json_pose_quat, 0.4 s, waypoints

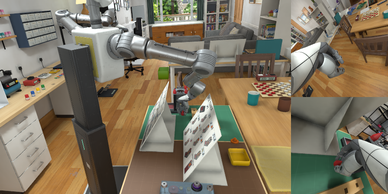R 456 -271 52, 1 0 -100, -14 99 0, 16, tips 16 33 134, 26 66 135, 6 66 135, -11 45 61. L 500 397 489, 0 0 -100, -100 10 0, 12, tips 16 -37 134, 26 -65 136, 7 -65 135, -11 -44 71. Base. Camera -540 -1134 769, 57 72 -40, 76 -65 -8
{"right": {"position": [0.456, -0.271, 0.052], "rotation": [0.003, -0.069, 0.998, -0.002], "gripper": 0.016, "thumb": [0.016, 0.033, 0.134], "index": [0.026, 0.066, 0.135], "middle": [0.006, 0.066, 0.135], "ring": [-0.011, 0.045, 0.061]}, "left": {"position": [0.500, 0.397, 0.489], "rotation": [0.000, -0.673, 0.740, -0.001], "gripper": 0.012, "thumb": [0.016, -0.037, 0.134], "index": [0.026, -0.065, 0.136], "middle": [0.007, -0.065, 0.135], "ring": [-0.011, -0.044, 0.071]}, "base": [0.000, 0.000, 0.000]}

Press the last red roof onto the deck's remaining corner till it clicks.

{"right": {"position": [0.456, -0.270, 0.156], "rotation": [0.002, -0.069, 0.998, -0.001], "gripper": 0.002, "thumb": [0.017, 0.053, 0.128], "index": [0.024, 0.056, 0.132], "middle": [0.006, 0.058, 0.131], "ring": [-0.011, 0.046, 0.060]}, "left": {"position": [0.499, 0.397, 0.489], "rotation": [0.000, -0.673, 0.740, -0.002], "middle": [0.007, -0.064, 0.135]}}
